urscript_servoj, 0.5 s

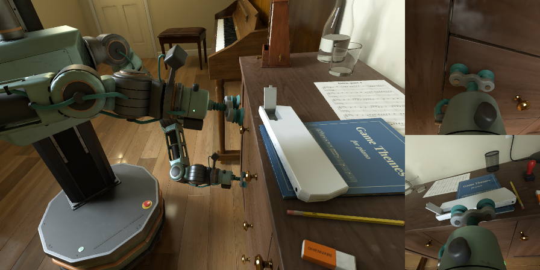R joints 99 -1 88 74 20 22 107, 659 241 576, 63 74 -25, 76 -65 -1, 40. L joints 6 28 135 76 -71 17 35, 535 434 146, 81 59 0, 59 -81 1, 0. Torso joints 431. Camera 894 -29 782, -64 49 -59, 65 75 -8
servoj([1.7281, -0.0196, 1.5278, 1.2966, 0.3438, 0.3803, 1.8648]) # right
rq_move(0) # right
servoj([0.1092, 0.4922, 2.3521, 1.3289, -1.2469, 0.2943, 0.6067]) # left
rq_move(255) # left
set_torso([0.431])

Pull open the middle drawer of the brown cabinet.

servoj([1.7279, -0.0211, 1.5277, 1.2942, 0.3436, 0.3790, 1.8643]) # right
servoj([0.1496, 0.5160, 2.3071, 1.2917, -1.2442, 0.3305, 0.6526]) # left
